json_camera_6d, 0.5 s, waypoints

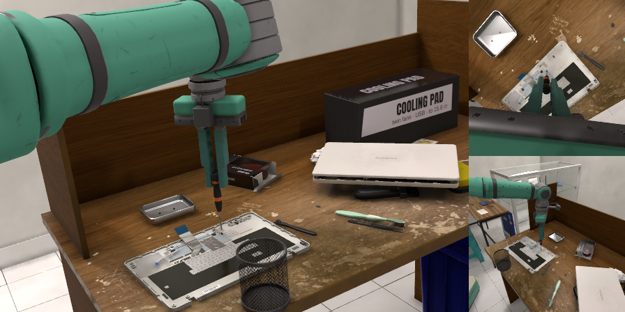R -34 47 1142, 8 94 33, 94 3 -33, 15. Camera 1323, -9 -93 -36
{"arm": {"position": [-0.034, 0.047, 1.142], "rotation": [0.319, -0.344, 0.883, 0.944, 0.032, -0.328], "gripper": 0.015}}

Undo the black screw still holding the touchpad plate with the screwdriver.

{"arm": {"position": [-0.031, 0.048, 1.138], "rotation": [0.988, -0.113, 0.107, 0.140, 0.345, -0.928], "gripper": 0.015}}
